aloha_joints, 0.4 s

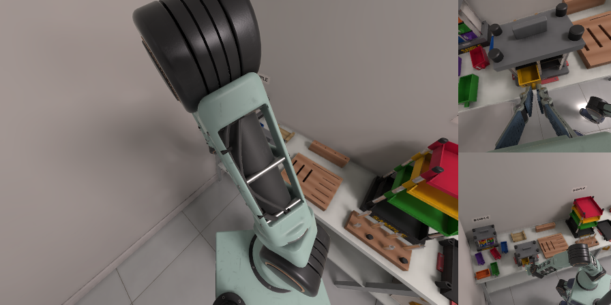R joints -51 29 -28 134 -69 23 -41, 451 27 55, 41 -43 -81, -73 -68 0, 11. Torso joints 338. Base. Camera -4 131 647, 63 -3 -78, -6 -100 0
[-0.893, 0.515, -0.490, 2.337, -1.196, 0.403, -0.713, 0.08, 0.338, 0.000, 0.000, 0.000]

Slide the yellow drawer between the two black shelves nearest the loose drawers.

[-0.825, 0.541, -0.526, 2.301, -1.245, 0.350, -0.745, 0.00, 0.338, 0.000, 0.000, 0.000]
